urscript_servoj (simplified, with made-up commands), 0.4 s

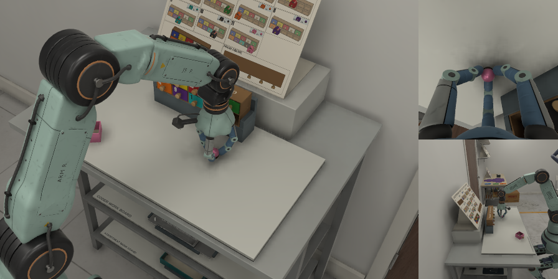R joints 9 8 101 2 57 -32, 459 -67 830, 1 0 -100, 93 38 1, 21, tips 0 -19 146, 16 9 146, -16 9 146. Torso joints 60. Base. Camera -250 -589 1732, 57 43 -70, 63 -78 3
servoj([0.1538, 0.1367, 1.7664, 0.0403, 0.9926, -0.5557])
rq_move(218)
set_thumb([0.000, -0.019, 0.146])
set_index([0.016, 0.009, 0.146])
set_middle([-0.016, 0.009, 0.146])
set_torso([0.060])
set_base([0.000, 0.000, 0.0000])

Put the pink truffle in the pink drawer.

servoj([0.1296, 0.0918, 1.7582, 0.0319, 1.0445, -0.5220])
rq_move(245)
set_thumb([0.000, -0.013, 0.144])
set_index([0.009, 0.005, 0.143])
set_middle([-0.009, 0.005, 0.143])
